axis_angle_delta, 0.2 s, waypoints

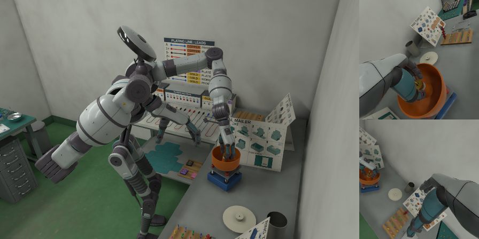R 348 -579 574, 1 0 -100, 100 0 1, 119, tips 21 -14 152, 30 130 154, 6 130 155. L 569 -177 205, -1 0 -100, -47 88 0, 36, tips 22 -29 154, 33 -86 155, 8 -84 154. Base. Camera 460 -1360 1127, -11 86 -51, 99 11 -3

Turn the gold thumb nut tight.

right position: 0.0 -0.1 0.0; thumb: 0.0 0.0 0.0; index: 0.0 0.0 0.0; middle: 0.0 0.0 0.0
left position: 0.0 -0.1 0.0; rotation: 0.01 -0.03 1.00 18.4; gripper: 3.5; thumb: 0.0 -0.1 0.0; index: 0.0 0.0 0.0; middle: 0.0 0.0 0.0
base: 0.0 0.0 0.0
